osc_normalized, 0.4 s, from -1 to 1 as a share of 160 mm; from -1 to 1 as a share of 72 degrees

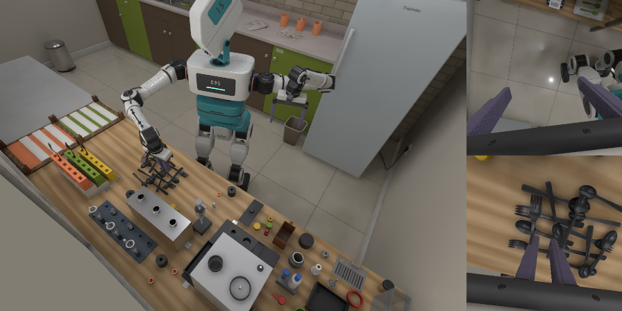R 509 -159 82, -13 2 -99, -23 -97 1, 20. L 200 380 264, 0 0 -100, 0 -100 0, 128. Base. Camera 1148 314 1016, -65 -13 -75, -24 97 4

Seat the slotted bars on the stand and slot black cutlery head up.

[0.010, 0.151, -0.153, 0.023, 0.090, 0.007, 0.69, 0.000, 0.000, 0.000, 0.000, 0.000, 0.000, -1.00, 0.000, 0.000, 0.000]
